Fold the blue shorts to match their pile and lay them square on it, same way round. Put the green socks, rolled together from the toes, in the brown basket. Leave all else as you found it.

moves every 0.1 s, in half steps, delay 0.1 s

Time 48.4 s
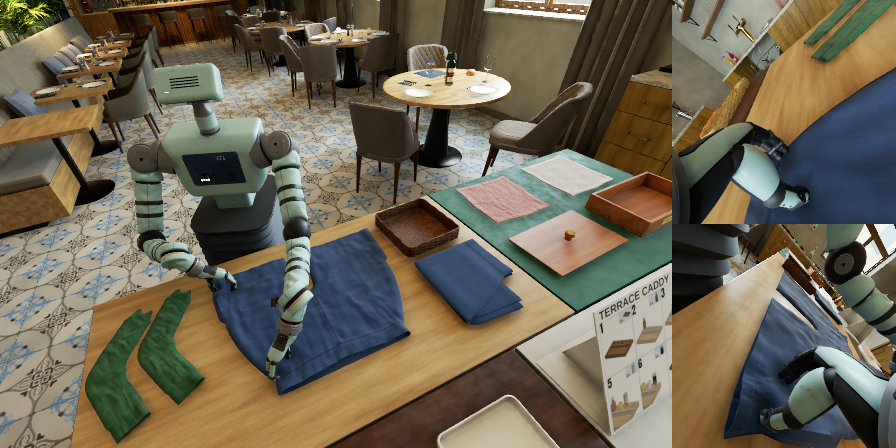C538 R387710435500600500600500507039t513515605i517565605m504567605e313690477 L446710364500600499545501589046t512490604i517432605m504432605e453670457

Rt502528491i500480495m500487497 L500502503t501483498i500509499m500506499
Rt501512497i500490498m500490499 Lt502470493i500518497m500510498
Rt500498501i500497500 L498504501t503467490i500520495m500512497
Rt499493503i500500501m500497501 L498502501t501480494i500513497m500510499
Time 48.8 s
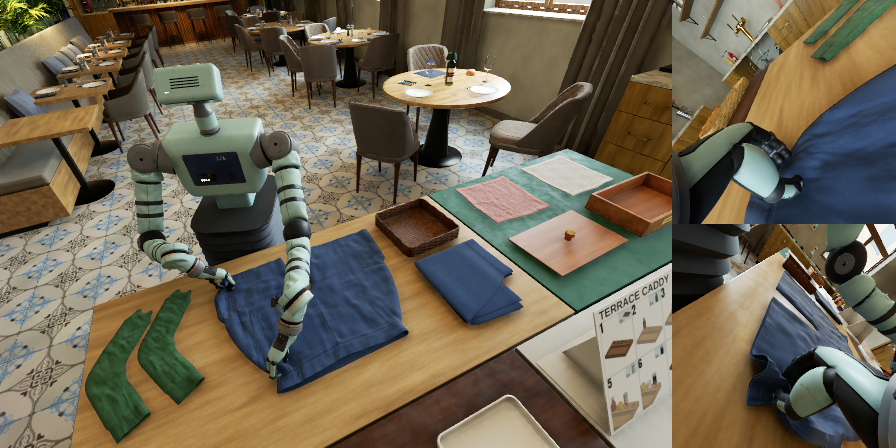C538 R387711435500600500600500507005t514535600i518551603m504555603e313690477 L446711364500600500545501589009t514466600i517447603m504441603e453670457

R498502501t499493503i500500501m500498501 Lt500498501i500504500
Rt499494503i500501502 L500500503t499506504i500499502m500502502
R498504501t500495502i500502501m500499501 Lt499507503
Ri500502501 L500502503t499506502m500501501
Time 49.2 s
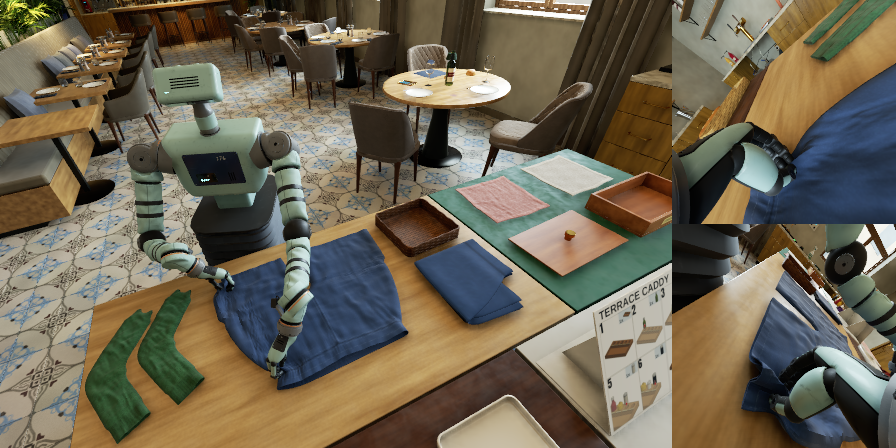C538 R387710435501600500600499507011t513529603i517550604m503554604e313690477 L446711364500600499545501589006t514466601i517450604m504446604e453670457

Rt500496501m500499501 L500504503t499505502i500498501m500501501
R498504501
Rt500494501i500505501m500501500 Lt500506502i500495501m500498501
Rt500492501i500508501m500505500 Lt500510501i500492501m500494501
Rt500491501i500509501m500507500 Lt499512501i500490501m500492501
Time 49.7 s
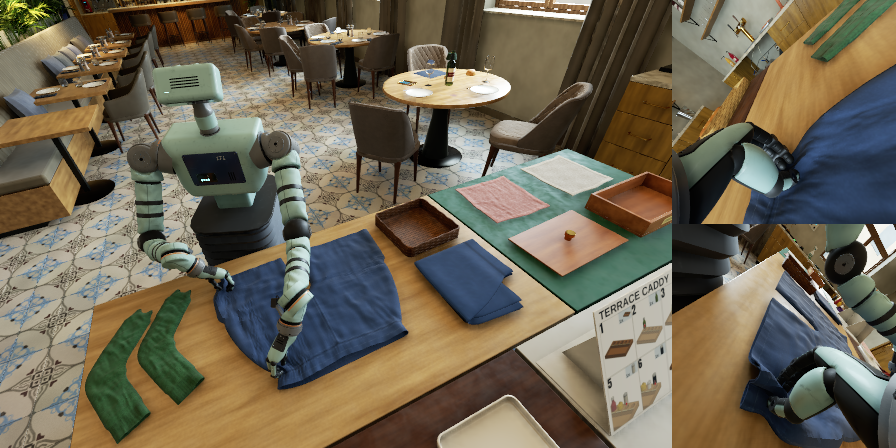C538 R387710435501600500600499507015t513526603i517552604m503555604e313690477 L446710364500600499545501589010t513470603i517448604m504446604e453670457

R498502501t500491501i500509501m500506501 Lt499512501i500491501m500492501
Rt500492501i501508501m500505501 L501504502t499511501i500492501m500493501
Rt500493501i501507501 Lt500510502i501493501m500495502
Rt500494501m500503501 Lt500510502i501493501m500496502
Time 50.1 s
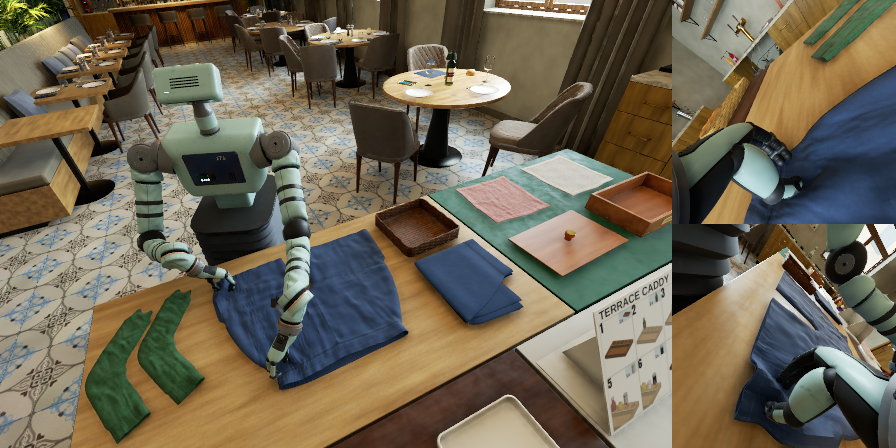C538 R387710435500600500600500507029t513519604i518560605m503561605e313690477 L446710364500600499545501590026t513479603i517441605m504440604e453670457

Rt500502501i500499501m500497501 L500502503t500501501i500500501m500501501
Rt500504500i500496500m500496500 Lt500492499i500506499m500501500
Rt500503500i500497500m500497500 Lt502478493i499516496m500506498
R498504501t501517495i499490497m500494498 Lt504466485i499523492m500511496
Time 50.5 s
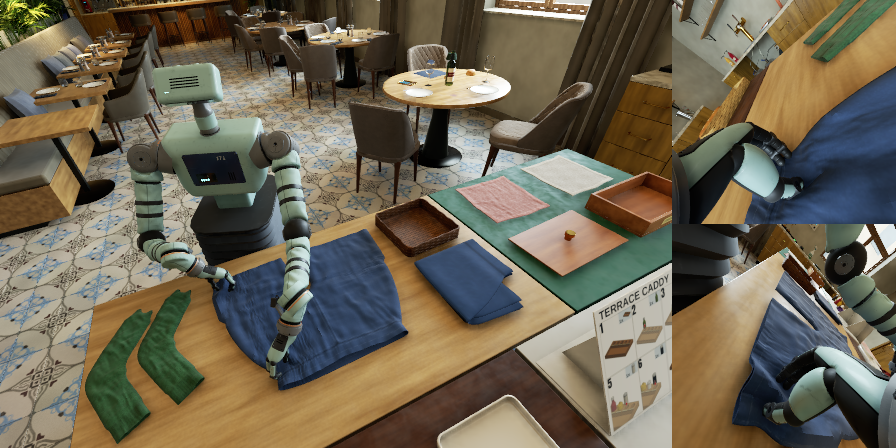C538 R387710435500600500600500507028t513519605i518559605m503560605e313690477 L446710364500600500545501589023t513477604i518442605m504441605e453670457

Rt503529490i499483494m500491497 Lt503474488i499517494
R498502501t503528489i499483494m500491497 L500500503t501489495i500509497m500505499
Rt502514495i500491498 L500500503t501495499i500505499m500501501
Rt501506498i500494499m500498500 L500502503t500499501i500503500m500500502
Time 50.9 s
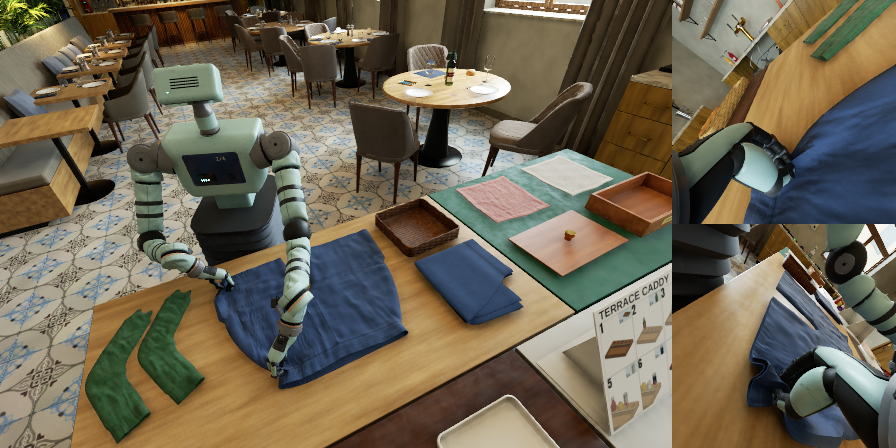C538 R387711435500600500600500507002t514536600i517550603m503552603e313690477 L446711364500600500545501589000t514462600i517451603m504448602e453670457

R498502501t500502500i500496500m500499501 Lt500502502i500501501
Rt500499501i500498500 Lt499503502i500500501
Rt500497502i501499501m500500501 Lt499504502i500499501m500499501
R498504501t500497502i501500501 Lt499504502
Li501498501
Rt500498501m500500501 Lt500504501i501497501
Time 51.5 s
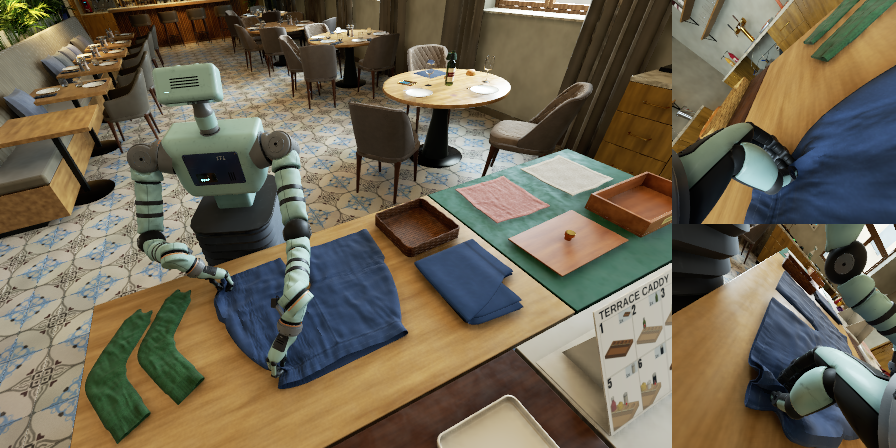C538 R387710435501600500600499507005t513533603i517549604m503551604e313690477 L446711364499600499545501590003t513466603i518451604m504449604e453670457

Rt500504499i500497499m500498500 Lt499502502i501499502m500501502
R498504501t502515494i500489496m500494498 L500504503t499501502i500501502m500502502
Rt504527485i499481491m500490496 L500504503i500502501m500502501
Rt504529482i499479489m501489495 Lt499498501i500504501m500504501
Rt504529482 Lt499497500i500505500m500504500
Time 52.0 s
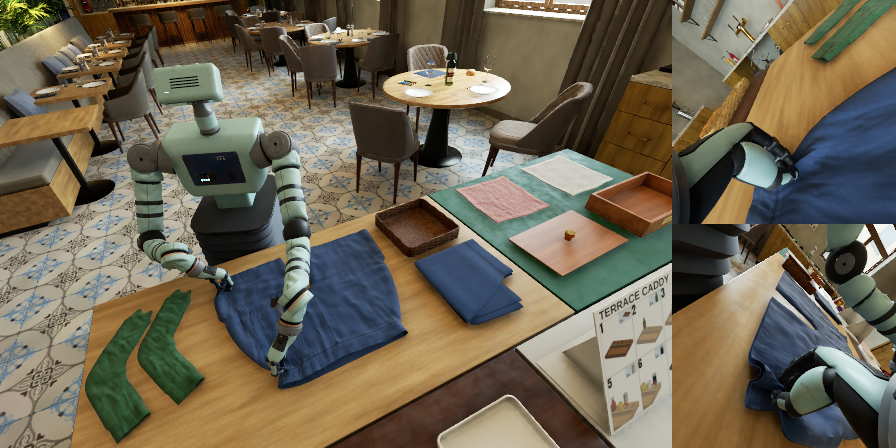C538 R387710435501600500600499507002t513535602i518548604m503549604e313690477 L446710364499600499545501590001t513466605i518453606m504451605e453670457

L501504504t499495500i500507499m500505500
Rt504529482i499478489m500489495 Lt500493499m500506499
Rm500488495 Lt500498499i500504499
Lt501486495i499512496m500505498
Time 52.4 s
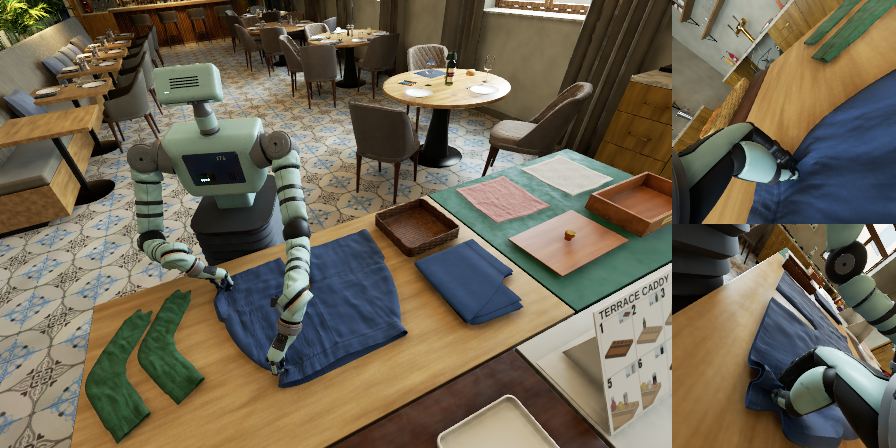C538 R387710435501600500600499507001t514535602i518548604m505549604e313690477 L446710364500600499545501589000t513467606i518455606m503454606e453670457

Rt504530482 Lt502472487i498521491m500509495
L500504503t505460476i496528484m501513492
R498502501 Lt505459475i496529483
hold
R498504501 L501502502
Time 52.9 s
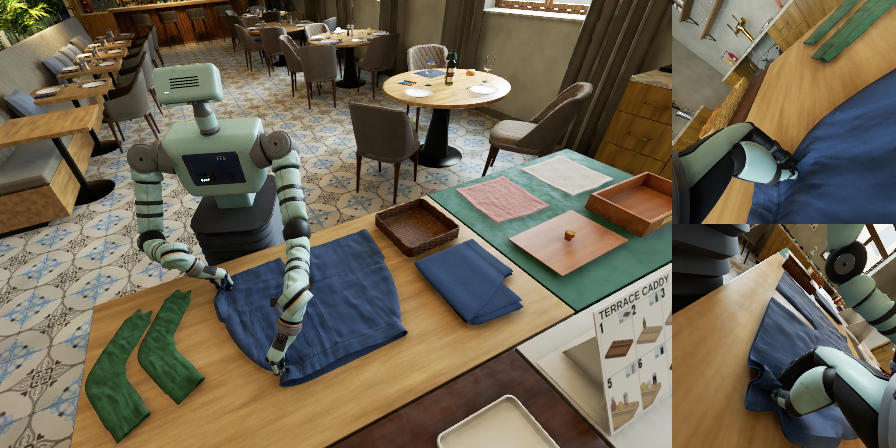C538 R387710435501600500600499507001t514535603i518548604m505549604e313690477 L446710364500600499545501589000t513465605i518454607m501455605e453670457

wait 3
L500504503
hold
hold
R502496503 L502498503
R506488505 L504492505
R511480507i498477488 L506484505
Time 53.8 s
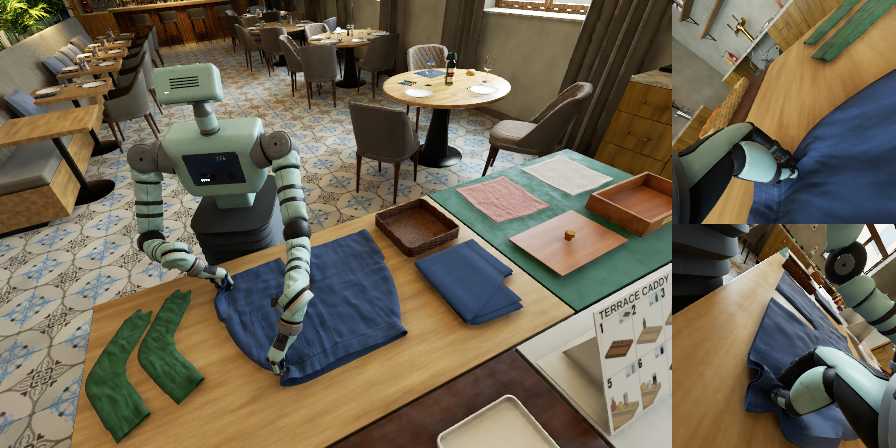C538 R387710435500600500600500507001t514535603i518548604m505549604e313690477 L446710364500600500545500589000t514465605i519454607m501456605e453670457

R512476509 L508478507
R513474507500498500500m499488494 L508478507
R513472507t504531481 L508478507m502505498
R513472507 L506478505
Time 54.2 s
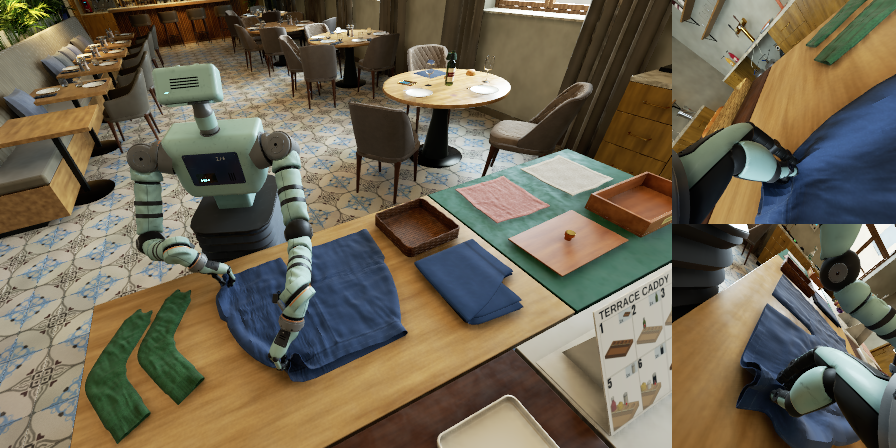C538 R390705436500600500600500508001t514535603i518548605m504549605e314689474 L448706365500600500545500590000t514463605i519453607m503464600e454670457

R513470507e502486476 L506476505
R513472507m501488494e494478469 L508476507t504463476m499504497
R512472509e496480472 L505478506
R512474509 L505480506502500499500
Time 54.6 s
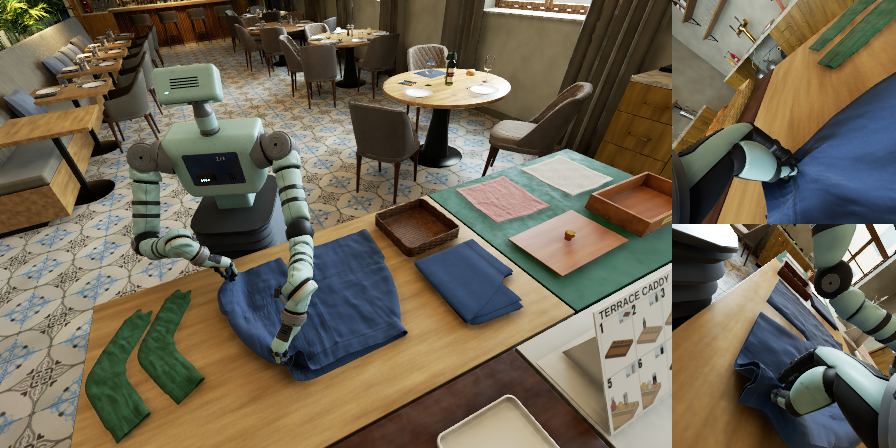C538 R393699438500600500600500508001t514535603i518548605m503549604e314686469 L450702366500600500545500590000t515462605i520453607m505462601e455670457

R511476507500500500500 L506480505
R509476505 L505480504
R508480507 L504484505
R504488505 L501488504
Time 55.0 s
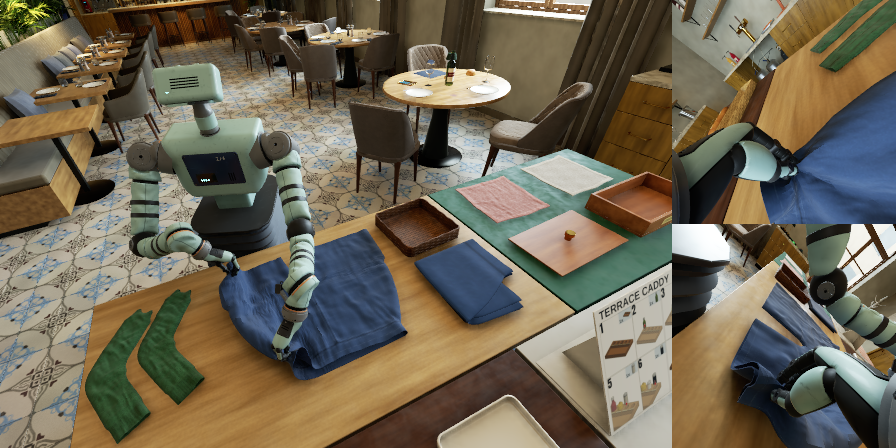C538 R395695439500600500600500508001t514535603i518548605m503549604e315683465 L451698367500600500545500590000t514462605i519453607m505463601e456670457

hold
L500496503
hold
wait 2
R508486504500498503500 L503490500498500501500
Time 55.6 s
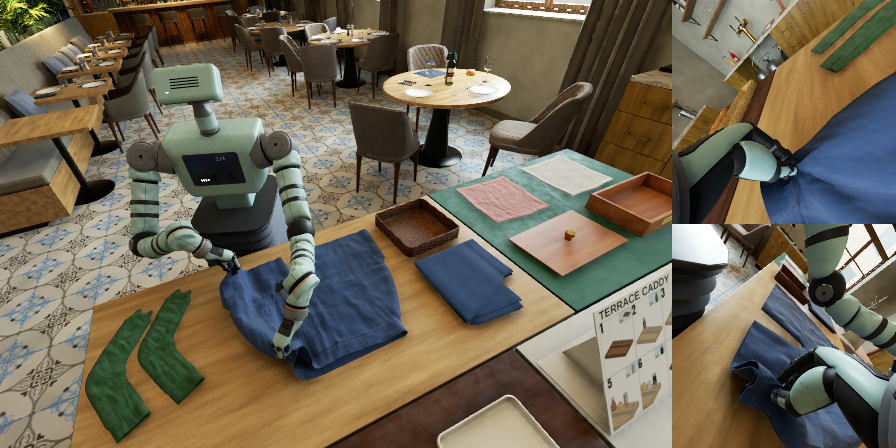C538 R396694439500600500600500508001t514535603i518548605m503549604e316682465 L451698367500600500545500590000t514462605i519453607m505463601e456670457

R515474503498498504500 L506482501498498504500
R518468504496498505500 L508480501498498507500
R522464506498498507500 L510478503498498507500
R522462506499496506500 L511476501498496507500
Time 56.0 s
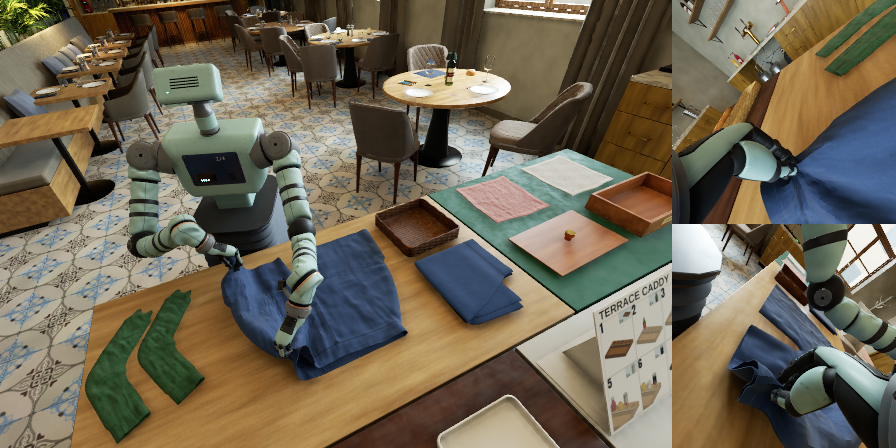C538 R400688439495600498599505509001t514534603i518548605m503549604e320677458 L453694367496600499543503590000t514462605i519453607m505462601e457669457

R522460506499496506500e516452455 L510476500498496507500
R524458504498498507500 L510476500498496507500
R524458504498498507500 L510474500498496507500
R525458506498496507500e525448463 L511474501498496507500
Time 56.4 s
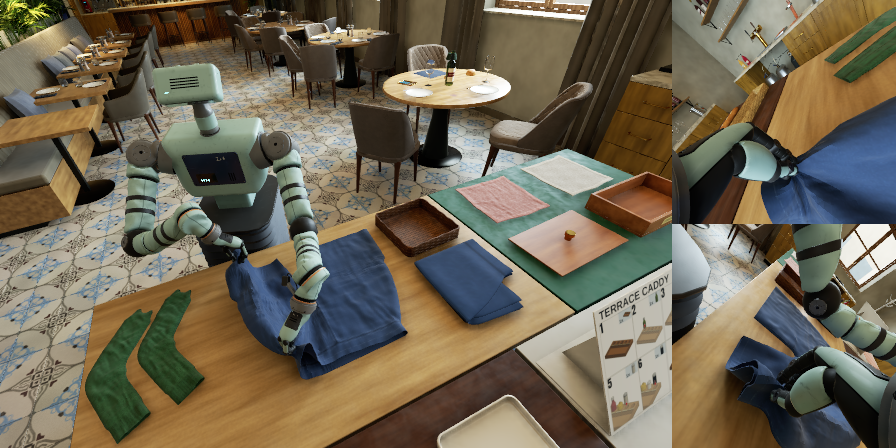C538 R405681440491600497599509511001t514534603i518547605m503549604e322669451 L455690366491600497540506591000t514462605i519453607m505462601e458668457

R525460506498496507500e519440462 L511474501496496505500
R522462506498498507500e521444468 L508476501496496505500
R519464505498498504500e519448472 L508478501498498507500
R516466505498496504500e514448476 L508480501499498506500
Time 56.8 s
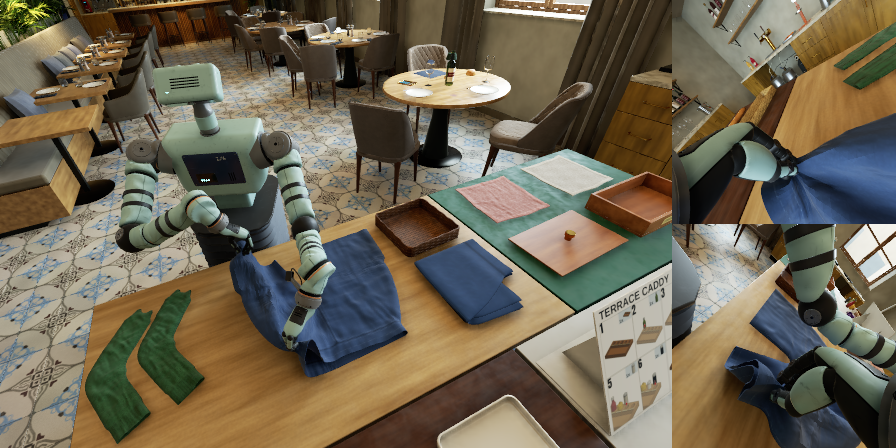C538 R410673440485599495598515513001t514534603i518547605m503549604e328657444 L458686366486599495538510592000t514462605i519453607m505462601e460667456

R515470503e515456483 L506482501498498504500
R508480504e512478493 L501486502
R501492504500500500500e504496499
Re503502500
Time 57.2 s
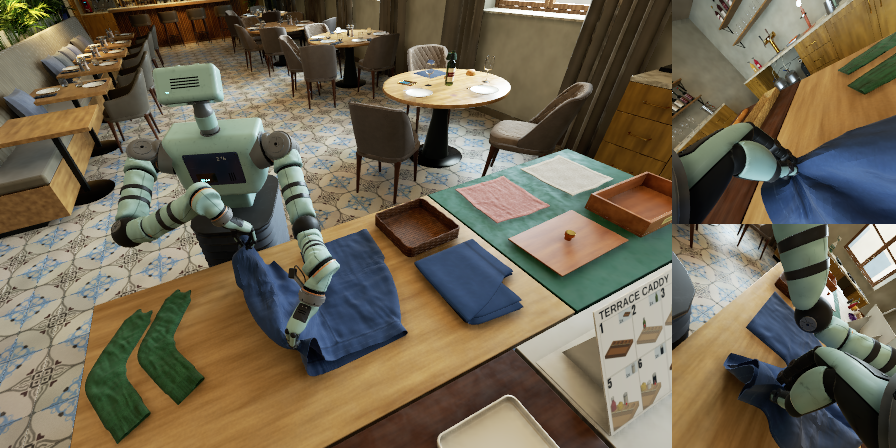C538 R413668441484599495597517515001t514534603i518547605m503549604e331648440 L459683365484598494536511592000t514462605i519453607m505462601e461666456

hold
hold
hold
hold
R497498502 B497505498
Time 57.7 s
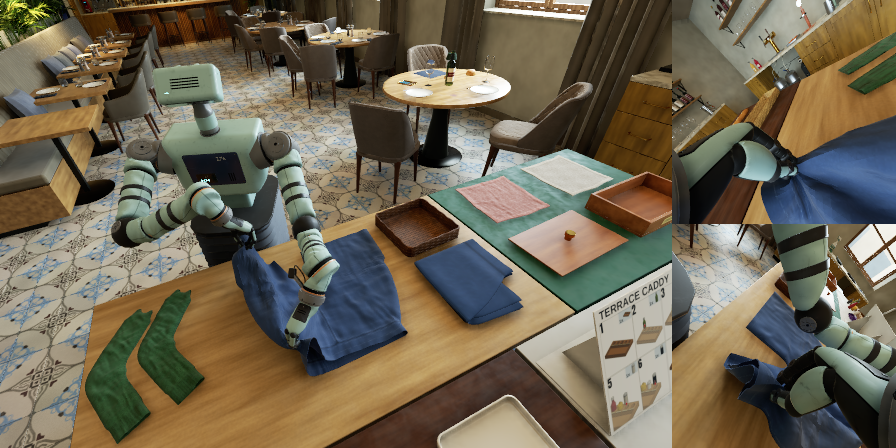C538 R413668441484599495597517515001t514534603i518547605m503549604e331648440 L459683365484599494536511592000t514462605i519453607m505462601e461666456

B493512495
B488520491
B483527488
B479534485
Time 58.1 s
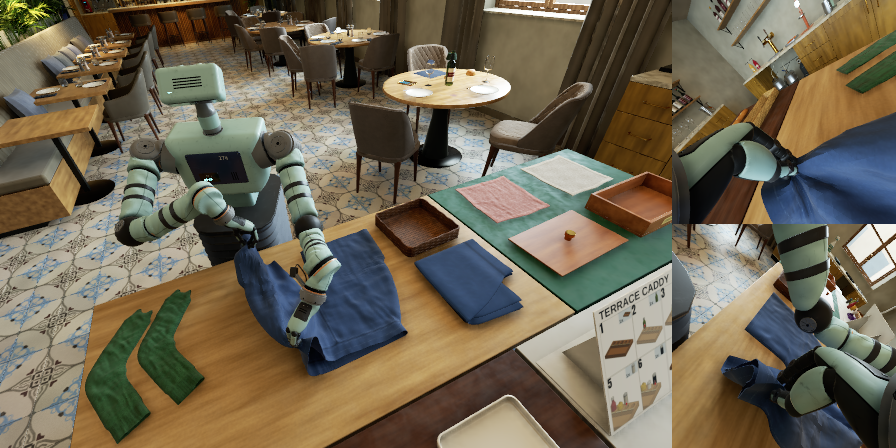C538 R415668443484599495598516513001t514534603i518547605m503549604e334648443 L460683367484599495538511592000t514462605i519453607m505462601e464666458

B475540482
B472546480
B469551478
B467554477
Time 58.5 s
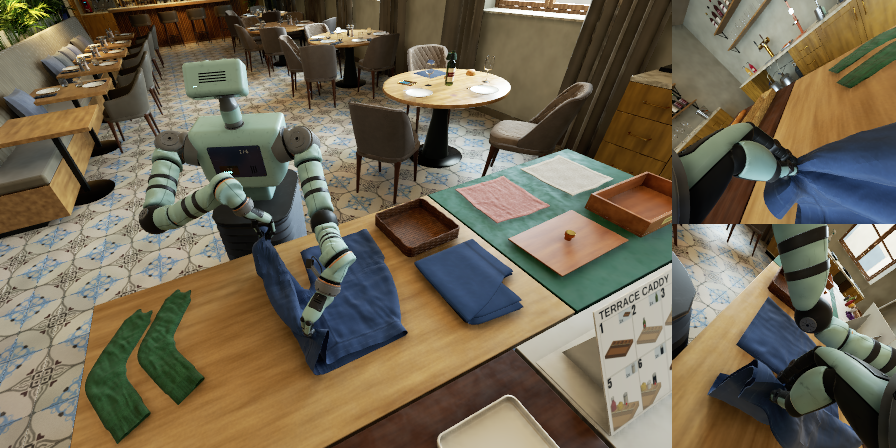C538 R430668454484599496598517507001t514534603i518547605m503549604e351648461 L471683375484599495543511589000t514462605i519453607m505462601e482666466

B466556475
B465558475
B465559475
B465558475
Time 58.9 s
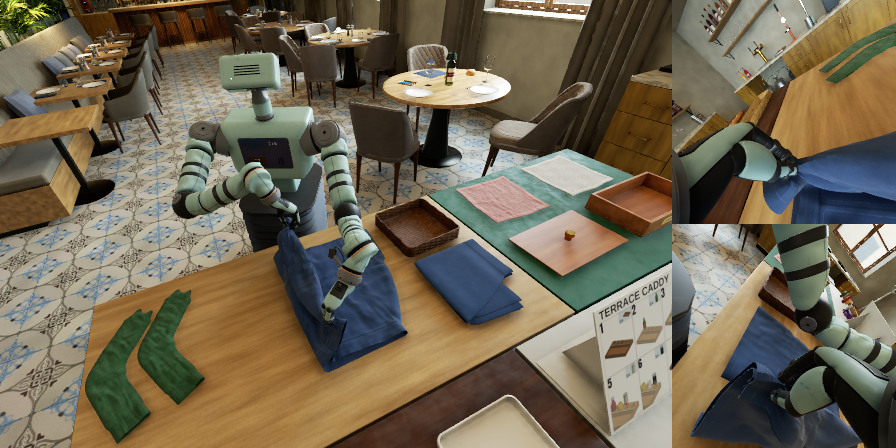C538 R447668465483599497599517501001t513534603i518547605m503549604e366649475 L482683383483599496549511586000t514462605i519453607m505462601e497666472

B466556475
B468553477
Rm501488494 B471549479
B473544481
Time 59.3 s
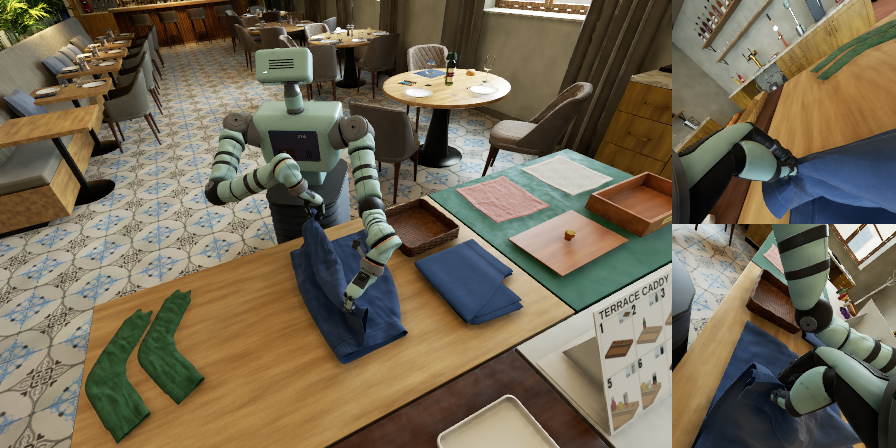C538 R469668476483598498598517492001t513534603i518547605m503549604e391649495 L498683392483598498556512582000t515462605i519453607m505462601e521666480

B477538483
B481531486
R496496501500500500500 B485524489
B489517492
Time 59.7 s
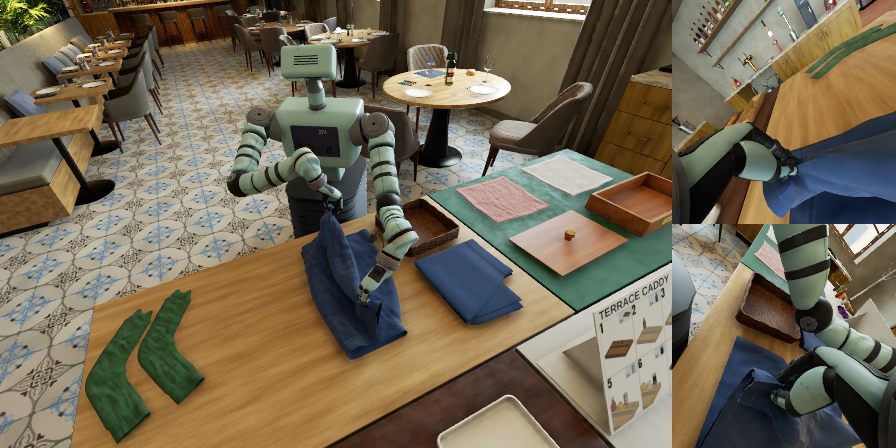C538 R481668481483598499598517488001t513534603i518547605m503549604e401649502 L506683396483598499560512579000t515462605i519453607m505462601e531666483

B494510496
hold
hold
hold
